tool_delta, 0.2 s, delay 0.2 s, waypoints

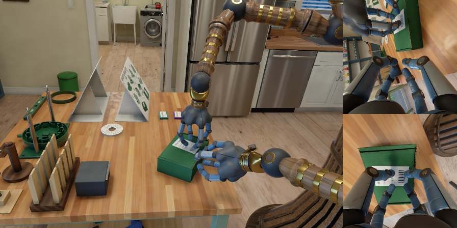R 133 641 937, -1 100 0, 30 0 -96, 43, tips 0 -33 180, 29 0 179, 0 30 179, -34 0 180. L 146 579 727, -60 50 62, 76 60 25, 23, tips 0 21 179, 22 0 179, 0 -21 179, -22 0 179. Base. Camera 748, 2 48 88, 100 -5 0

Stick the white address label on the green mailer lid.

R502502525500501500498t500502499i500500499m501500500r503500499 L500500501500500500499t500500499i500500500m500500500r500500500 B500500500
